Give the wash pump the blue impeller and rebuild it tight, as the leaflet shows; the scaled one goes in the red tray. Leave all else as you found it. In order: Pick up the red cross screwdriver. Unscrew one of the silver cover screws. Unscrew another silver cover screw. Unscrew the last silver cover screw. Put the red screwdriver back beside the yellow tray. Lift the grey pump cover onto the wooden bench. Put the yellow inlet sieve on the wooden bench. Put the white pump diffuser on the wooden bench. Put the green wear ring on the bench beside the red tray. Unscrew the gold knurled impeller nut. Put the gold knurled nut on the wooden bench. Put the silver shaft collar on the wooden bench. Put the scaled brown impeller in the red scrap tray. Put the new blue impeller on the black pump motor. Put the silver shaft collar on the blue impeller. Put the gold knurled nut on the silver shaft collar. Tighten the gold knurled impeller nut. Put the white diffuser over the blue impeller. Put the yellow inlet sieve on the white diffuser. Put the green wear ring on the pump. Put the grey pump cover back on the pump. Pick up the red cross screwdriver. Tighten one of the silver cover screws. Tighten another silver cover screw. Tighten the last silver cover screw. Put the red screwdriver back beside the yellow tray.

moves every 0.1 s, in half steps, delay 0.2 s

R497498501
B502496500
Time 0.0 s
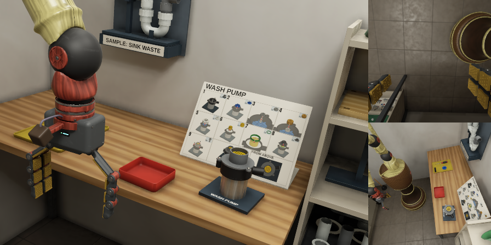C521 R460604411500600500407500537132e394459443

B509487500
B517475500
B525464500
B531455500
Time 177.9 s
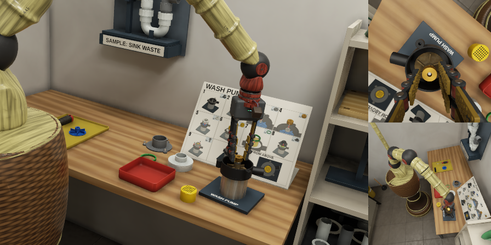C521 R554626536500600500400500490035e475493508

R497496501500618500500
R498496499500618500500
R498496499500618500500
R497496498500618500500
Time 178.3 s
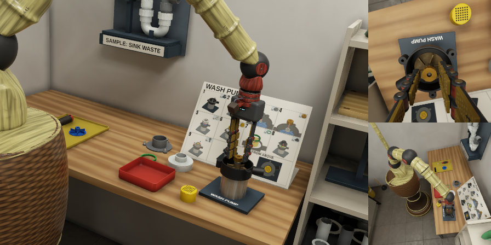C521 R554626536500600500427500568035e475493508

R497496498500618500500
R497494498500618500500
R498494499500618500500
R497496501498618499500
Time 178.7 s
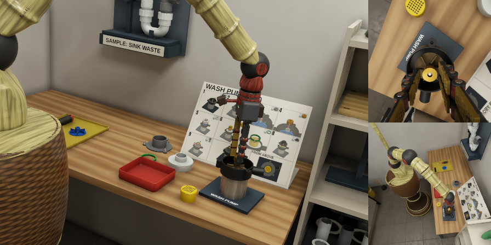C521 R554626536500600500503500600035e475493508

R497498501498618499500
R496496499500618500500
R497496498501618498500
R497494498500618500500
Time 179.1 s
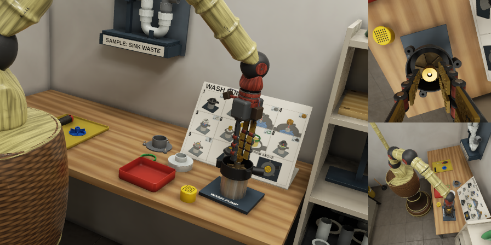C521 R554626536500600500577500563035e475493508

R498496499500618500500
R498496499500612500500
R498496499498574499500
R496496499498530499500
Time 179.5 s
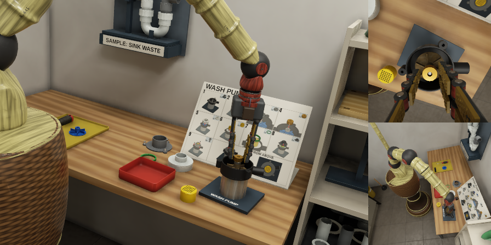C521 R554626536500600500599500484035e475493508

hold
R497496498
hold
hold
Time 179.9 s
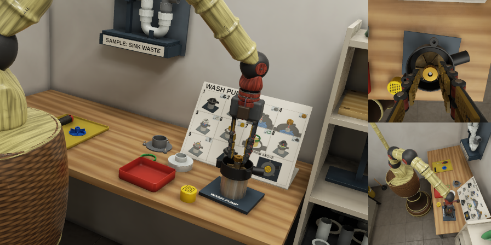C521 R554626536500600499592500462035e475493508

hold
R498496499
hold
hold
R497496498500500500488
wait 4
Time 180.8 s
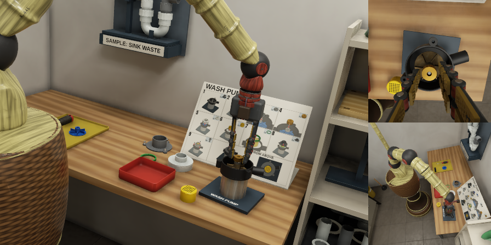C521 R554626535500600499593500462035e475493508

hold
hold
hold
R498496499501496498500
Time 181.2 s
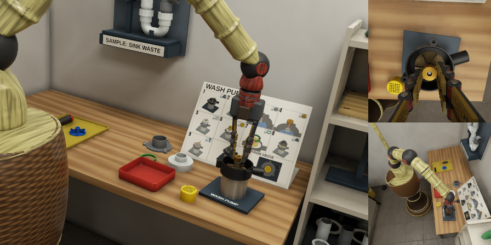C521 R554626535500600499593500462026e475493508

R498496499501458498500
R498496499500414500500
R498496499500388500500
R497496501502382501500
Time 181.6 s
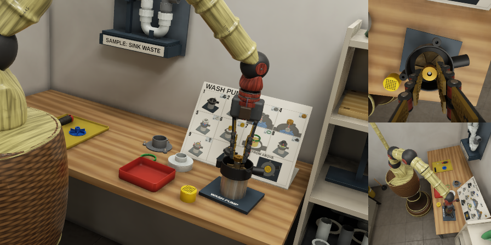C521 R554626535500600500598500481026e475493508

R497496501502382501500
R497496501500382500500
R496496499500382500500
R496496499502382501500
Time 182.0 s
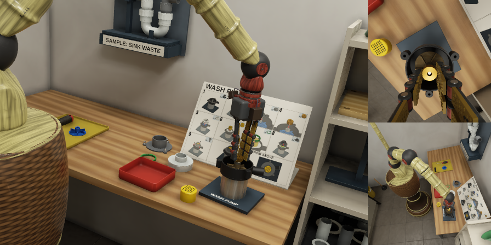C521 R554626536500600500580500560026e475493508

R496496499502382501500
R497496498500382500500
R495496497500382500500
R495496497502382501500
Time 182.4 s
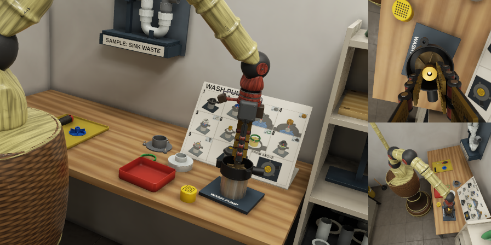C521 R554626536500600500507500600026e475493508

R495496497502382501500
R495496497500382500500
R495496497500382500500
R496496495500382500500
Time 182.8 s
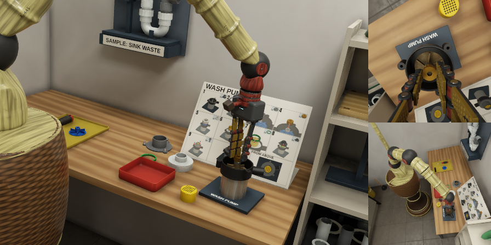C521 R554626536500600501430500571026e475492508

R496496495500382500500
R498496496500382500500
R498496496498382499500
R498496496498382499500
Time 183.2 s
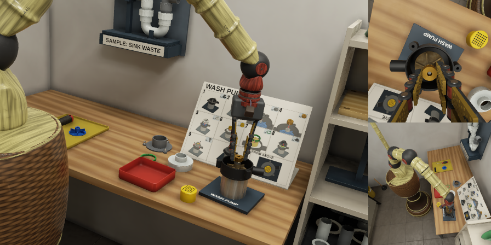C521 R554626536500600501400500494025e475492507

R498496496500382500500
R498496496500382500500
R501496496500382500500
R499496497498386499500
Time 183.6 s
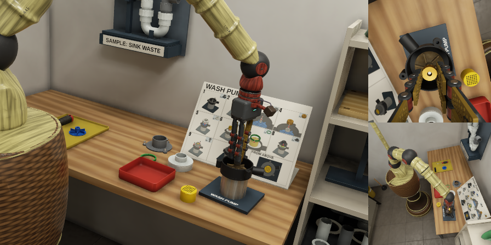C521 R554626536500600501438500421026e475493508

R499496497499424497500
R499496497501468498500
R499496497500494500500
hold
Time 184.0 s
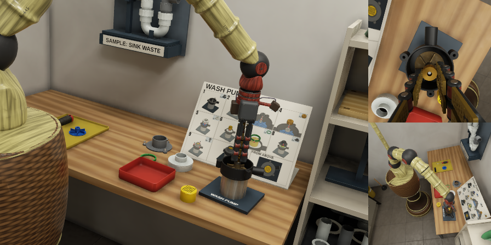C521 R554626536500600500499500400026e475493508

R499496497500502500509
hold
hold
hold
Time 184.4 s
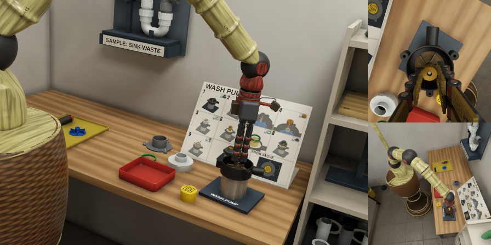C521 R554626536499600500500500400026e475493508

hold
hold
hold
hold
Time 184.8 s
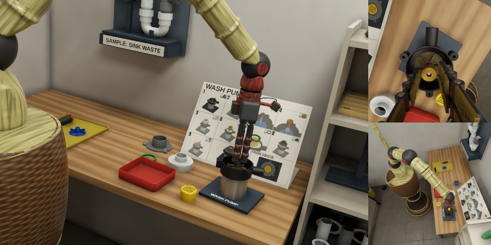C521 R554626535499600500499500400035e475493508

R497494501499506497500
R498496499498542499500
R497496498500586500500
R497496498500612500500
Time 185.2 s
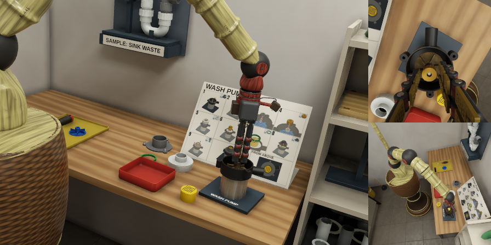C521 R554626536500600500495500400035e475492508

R498496499500618500500
R497496501500618500500
R498496499500618500500
R497496498498618499500
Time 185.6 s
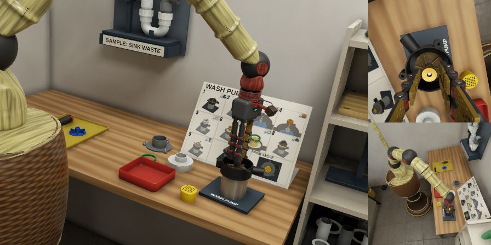C521 R554626536500600500426500433035e475493508

R497496498498618499500
R496496499500618500500
R497496501500618500500
R498496499500618500500
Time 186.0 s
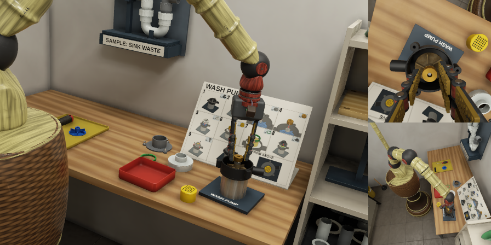C521 R554626536500600500401500512035e475493508

R498496499500618500500
R497496498500618500500
R497496498498618499500
R497496498498618499500
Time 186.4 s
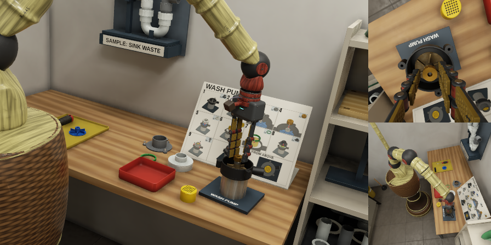C521 R554626536500600500443500582035e475493508

R497494501500618500500
R497496501500618500500
R498496499500618500500
R497496498500618500500
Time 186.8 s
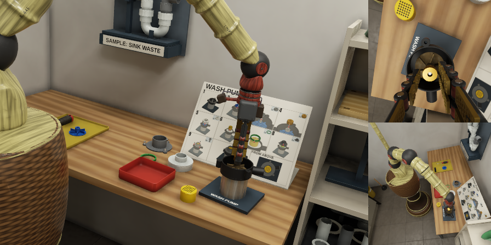C521 R554626536500600500524500597035e475492508

R497494498500618500500
R497496498498618499500
R498496499498618499500
R497496501501618498500
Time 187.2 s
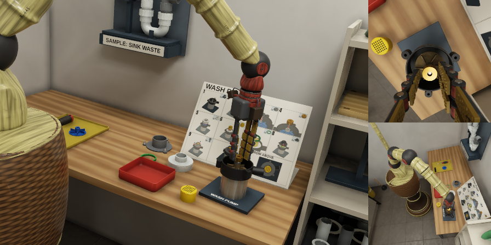C521 R554626535499600500589500546035e475493508

R497496501501612498500
R497496498500574500500
R497496498500530500500
R498496499500506500500
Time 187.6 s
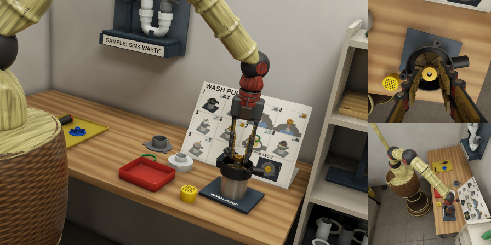C521 R554626536500600500595500467035e475492508

hold
hold
hold
hold
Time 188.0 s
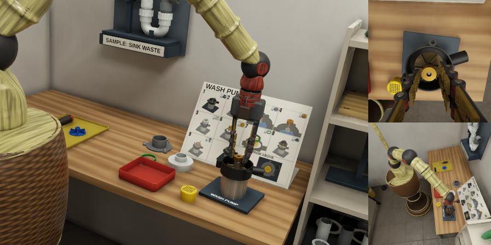C521 R554626536500600500592500462035e475493508

R496496499
hold
R496496499
hold
hold
R498496499500500500488
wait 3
R496496499
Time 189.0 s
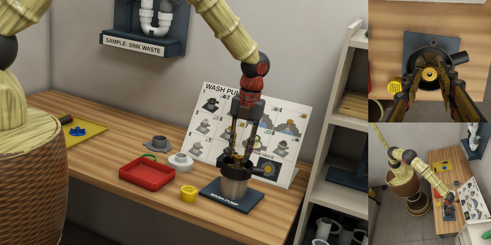C521 R554626536500600500592500462035e475493508

hold
R498496499501494498500
R498496499500458500500
R498496499500414500500
